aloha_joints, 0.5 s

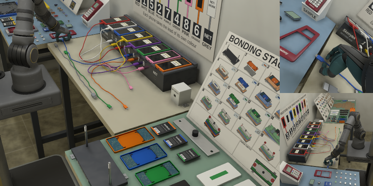R joints -47 20 16 115 -61 36 118, 336 362 1, -3 21 -98, 100 -8 -5, 7, tips 15 25 90, 15 53 91, 5 37 62. Torso joints 474. Base. Camera -144 -1402 802, 41 74 -54, 88 -47 2
[-0.818, 0.345, 0.274, 2.012, -1.073, 0.635, 2.063, 0.09, 0.015, 0.025, 0.090, 0.015, 0.053, 0.091, 0.005, 0.037, 0.062, 0.474, 0.000, 0.000, 0.000]

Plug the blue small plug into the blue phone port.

[-0.826, 0.360, 0.265, 2.014, -1.095, 0.626, 2.089, 0.11, 0.014, 0.024, 0.091, 0.014, 0.056, 0.092, 0.005, 0.037, 0.063, 0.474, 0.000, 0.000, 0.000]
